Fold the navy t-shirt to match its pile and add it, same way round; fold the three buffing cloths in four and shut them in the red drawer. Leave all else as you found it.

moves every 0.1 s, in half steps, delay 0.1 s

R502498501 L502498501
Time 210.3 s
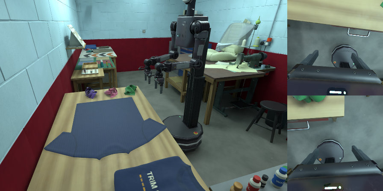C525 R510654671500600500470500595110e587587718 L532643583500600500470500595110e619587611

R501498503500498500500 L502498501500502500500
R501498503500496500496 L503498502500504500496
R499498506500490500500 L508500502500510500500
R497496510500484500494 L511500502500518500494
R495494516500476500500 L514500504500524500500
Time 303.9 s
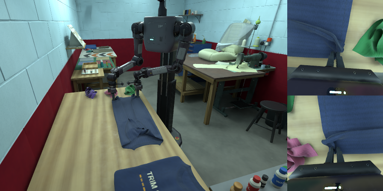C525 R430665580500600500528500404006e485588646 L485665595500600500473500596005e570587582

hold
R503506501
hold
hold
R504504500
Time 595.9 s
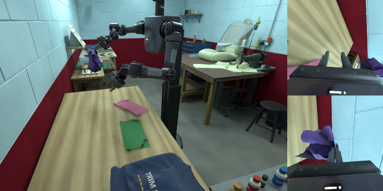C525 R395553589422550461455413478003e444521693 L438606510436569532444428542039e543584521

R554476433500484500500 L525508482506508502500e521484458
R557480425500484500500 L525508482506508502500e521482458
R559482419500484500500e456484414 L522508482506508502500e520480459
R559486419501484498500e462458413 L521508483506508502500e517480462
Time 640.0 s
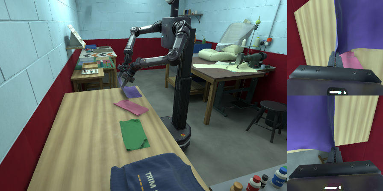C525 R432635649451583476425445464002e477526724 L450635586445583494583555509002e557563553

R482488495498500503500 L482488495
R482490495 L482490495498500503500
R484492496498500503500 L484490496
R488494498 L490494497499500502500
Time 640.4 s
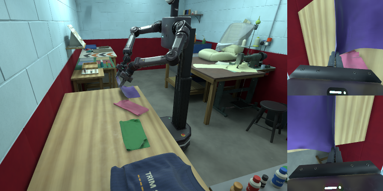C525 R427633648448582475427443464002e477526724 L445632585443582493581557509002e555563553

R494496499 L492496498501500503500
hold
hold
R502498501
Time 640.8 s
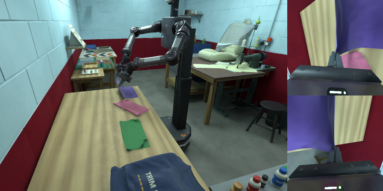C525 R425632648447581475427441464002e477526723 L443632584442581494581558509002e554562554

hold
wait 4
R505500503 L505500503
R509502505 L508502507
R513508510 L513506510499498497500
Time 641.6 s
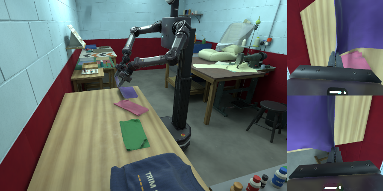C525 R425632648447581475427441464002e477526723 L443632585442581494581558509002e554563554

R518512512501502498500 L518510512
R523514515500502496500e500502500 L522516517501498498500
R527516517500504496500 L528520516501496498500
R530520517 L531520515499496497500e503502502
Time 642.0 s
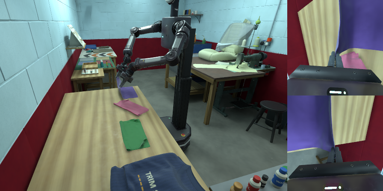C525 R429635650448582475426443465002e477527724 L447635587443582493581557510002e555564554

R532522513501502498500 L532518513499498497500
R533520511e507522508 L531520510
R535520511e511530518 L534522510501500498500
R534520510 L535520511
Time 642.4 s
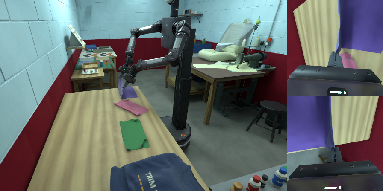C525 R435639653449583477425444466002e478529726 L453639590445583492582556511002e558564554

R533520511 L534520510
R534522510 L532522509
R532522509 L531520510
R532522509e508522507 L534522510
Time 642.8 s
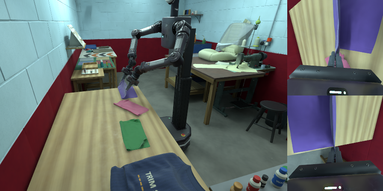C525 R442644655449583476425444466002e480533729 L460644592445583492582556512002e561565553

R532522509e512528511 L532524509
R531524510e509522508 L530524508
R530524512e507518499 L531524510
R532524509 L531524510
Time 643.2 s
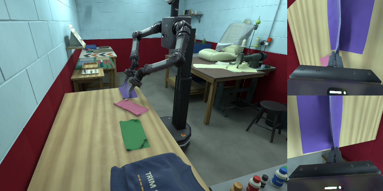C525 R449650657449583477425444466002e482538731 L467650594445583492582556512002e565566552

R530524508 L529524509
R529526509e510524503 L530526508
R529524509499500502500e516530509 L530524508499500502500
R529524509 L529522509
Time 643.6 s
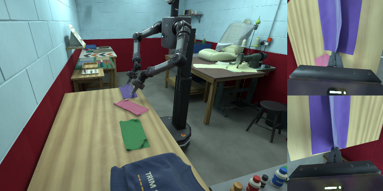C525 R455655658449583477425444466002e483542731 L473656595445583492582556512002e567567552

R527522508 L527522508501500503500
R524520506 L524522506
R519516506499500502500e510520503 L520518505
R512510502e512518507 L511510504
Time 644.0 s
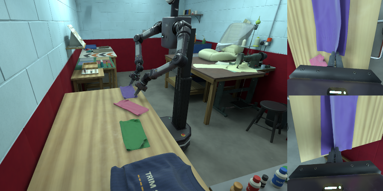C525 R461661660448582476425443466002e486546732 L479661597444582492581557512002e569567553

R508506502e510514506 L509504505
R503502502 L505500503
R503500502
hold
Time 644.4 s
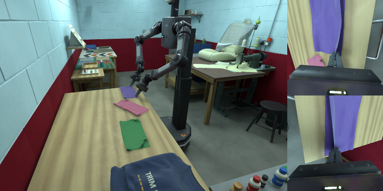C525 R462663661448582476425442466002e488549733 L480662598444582492581557512002e569568553

hold
R502498501500500500520 L501500498499500502520
hold
R501498503502502501500 L503500499
R503498504
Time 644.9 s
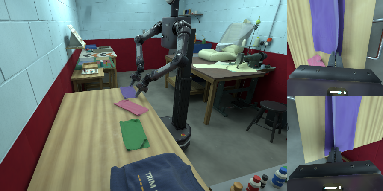C525 R462662661448582476426442466002e488549733 L480663597443582492581558511002e570568553

R506498501 L504498500
R508498502 L507496499
R510498503 L513500501
R511496504 L512498502
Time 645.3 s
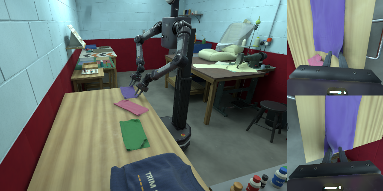C525 R463662661447582477425442467022e488549733 L481662597443582492581558511022e570568553

R513494505 L514496503
R512492507 L516492504
R515488506 L518488505
R518484505 L518484505
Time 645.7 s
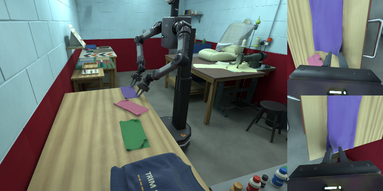C525 R465661662447582477425442466022e488549735 L483661598443582492581558511022e571567552

R518480508 L519480504
R519476506 L519476504
R518474505 L516474504500498500500
R515472506500502500500 L514470503
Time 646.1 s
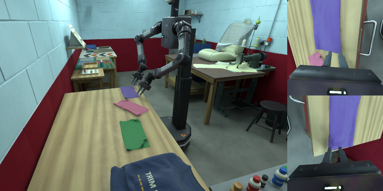C525 R469657663447582477425442467022e488547738 L487657599443582492581557511022e574565549

R513466505500504500500 L514466503500498500500
R513462505500504500500 L514462503500496500500
R513458505e499482518 L513458505
R511458504500502500500e499482518 L512458502499498502500
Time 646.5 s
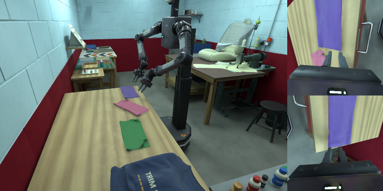C525 R472650664447582478425443468022e488544742 L490650599443582491581557513022e576563547

R506472501e500488512 L508474502
L504490500500498500500
R502500501
hold
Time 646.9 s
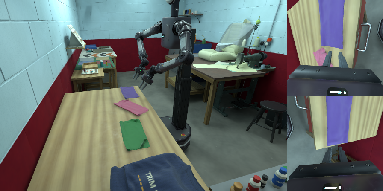C525 R473644665447582479424443469022e488541744 L492644600443582490580558514022e578561545

hold
hold
R503500502
L502500501
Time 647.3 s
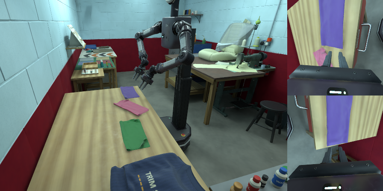C525 R473644665447582479424443469022e488541744 L492644600443582490580558514022e578561545

hold
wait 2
L509498505500500500512
L516498509
L529500514500498500500
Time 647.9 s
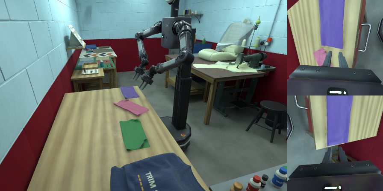C525 R473645665447582479424443469022e488541744 L492644600443582490581558515022e578561545

L541504521
L552508527500496500500
L557510529
L556514531500496500500e490514513
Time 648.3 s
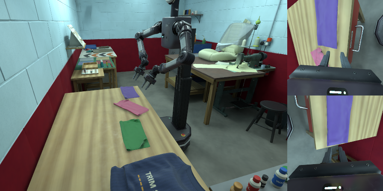C525 R473645665447582479424443469022e488541744 L500646604444582489580557516034e579561546

L551520528
L543526526499496502500
L540532527500494500500
L537544528
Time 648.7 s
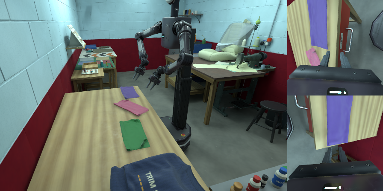C525 R473644665447582479424443469022e488541744 L511650610444582487580557518034e577565549

L533556527500496500500
L529564526
L525566521500496500500
L516564513
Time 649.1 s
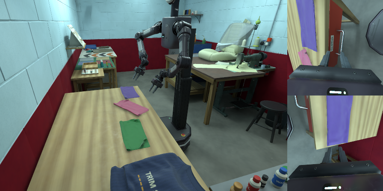C525 R473644665447582479424443469022e488541744 L518662616445582486579557521034e577573557

L505562507500496500500
L491558500e492516527
L481552494
L471540491
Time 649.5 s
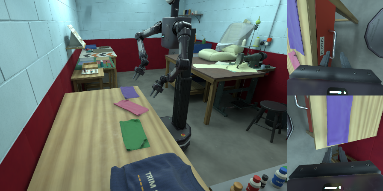C525 R473644665447582479424443469022e488541744 L519676618445582484579557523034e577578565

L473532492
L479522493
L489512496
L497504498
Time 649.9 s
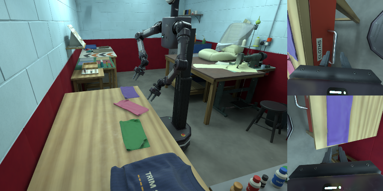C525 R473645665447582479424443469022e488541744 L513684616445582484579557523034e575580569

L498500499
hold
hold
hold
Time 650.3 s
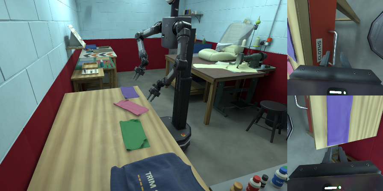C525 R473645665447582479424443469022e488541744 L512685616445582484579557523034e575580569

L501504498
L498508499
L497508498
L497508498
L497508498
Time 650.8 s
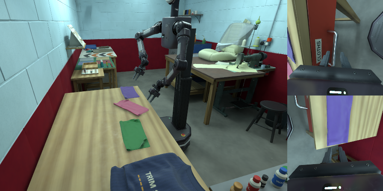C525 R473645665447582479424443469022e488541744 L511686615445582484579557523034e574580570

L496508500
L495508497
L497508498
L497508498
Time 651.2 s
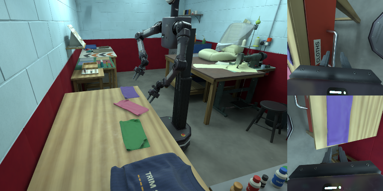C525 R473645665447582479424443469022e488541744 L510688615445582484579557523034e574581571

L497508498
L494508499
L495510497
L497508498
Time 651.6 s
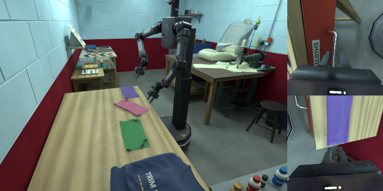C525 R473645665447582479424443469022e488541744 L509690615445582484579557523034e573581573

L497508498
L497508498
L497508498
hold
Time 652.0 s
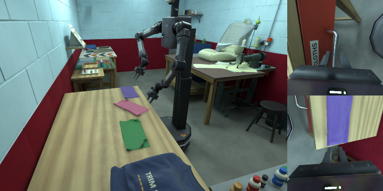C525 R473645665447582479424443469022e488541744 L507692614445582484579557523034e572582574

hold
L502498501500502500483
hold
hold
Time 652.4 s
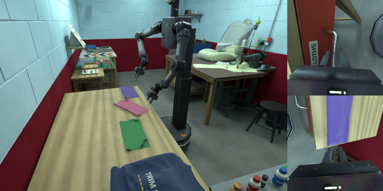C525 R473645665447582479424443469022e488541744 L507693614445582484579557523034e572582575

hold
hold
hold
L503500499499500502483
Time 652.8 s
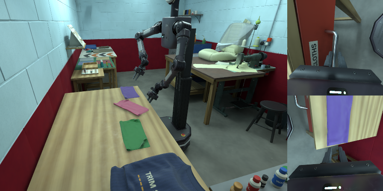C525 R473645665447582479424443469022e488541744 L507693614445582485579557522017e572582575

hold
L506502501498500499500
hold
hold
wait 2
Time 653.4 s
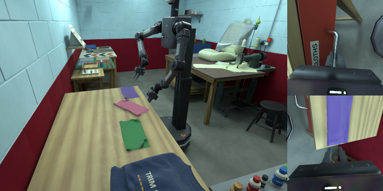C525 R473645665447582479424443469022e488541744 L506693614444581484578558523012e572582575

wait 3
L509502500
L512504502
L517504503
L522504505499502497500
L528504507
L532506509
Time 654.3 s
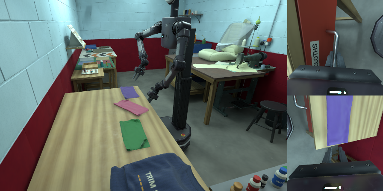C525 R473645665447582479424443469022e488541744 L507693614444581484578558523012e572582575

L535506508500502496500
L535506508
L536506509
L538506510501502494500
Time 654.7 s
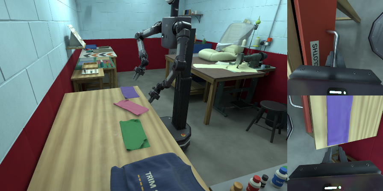C525 R473645665447582479424443469022e488541744 L511693615444581484578558523012e574583575

L540506511500502491500
L543506510501502489500
L546508512502502488500
L548508513502502488500
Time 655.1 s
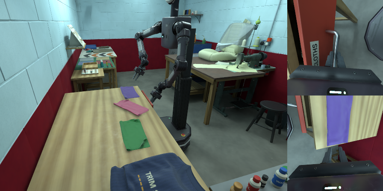C525 R473645665447582479424443469022e488541744 L517693617447583485580555523012e576582574

L552506513502502488500
L554506514502502488500
L554506514502502488500
L556506515501502487500
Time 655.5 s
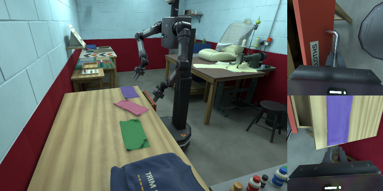C525 R473645665447582479424443469022e488541744 L525693619452586486583550524012e579582573

L560506515501502487500
L560506515502502488500
L562504516502502488500
L562504516502502488500
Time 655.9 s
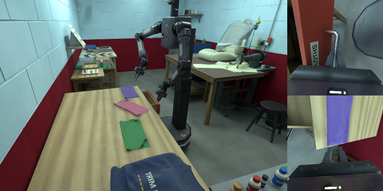C525 R473645665447582479424443469022e488541744 L534693622457589488586545525012e583582572

L557504516501502489500
L554504514500502491500
L544504511
L532504509501502494500
